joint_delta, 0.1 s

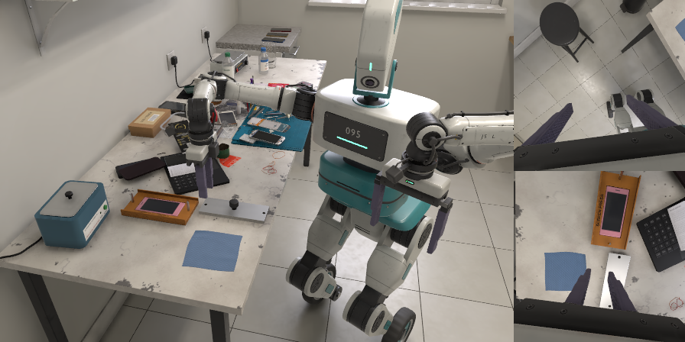R joints 106 55 -92 99 -79 100 106, 460 -291 125, -1 0 -100, -87 -49 1, 41. L joints -21 128 45 116 129 -89 48, 351 267 210, 0 0 -100, 0 -100 0, 128. Torso joints 205. Base. Camera 1107 525 854, -61 -57 -54, -68 73 -1

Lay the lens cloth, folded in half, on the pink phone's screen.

R475425498445489475497494 L500500500500500500500500 B500500500
